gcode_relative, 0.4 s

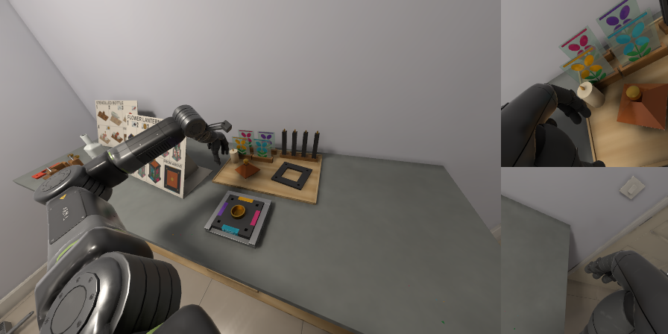R 417 -128 402, 0 0 -100, 100 0 0, 96, tips 15 -12 123, 21 106 124, 4 106 125, -13 107 122, -28 104 102. L 430 558 123, 0 0 -100, -85 -53 0, 57, tips 15 -11 124, 24 -82 126, 6 -82 126, -10 -40 66, -22 -39 59. Base. Head 44 31. Camera 143 65 491, 51 59 -62, 69 -72 -12

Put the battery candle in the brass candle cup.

T1 G91 G1 X0.5 Y-0.1 Z-0.2
T2 G91 G1 X47.8 Y29.0 Z6.1 A-0.1 B-0.1 C22.1 S56.7
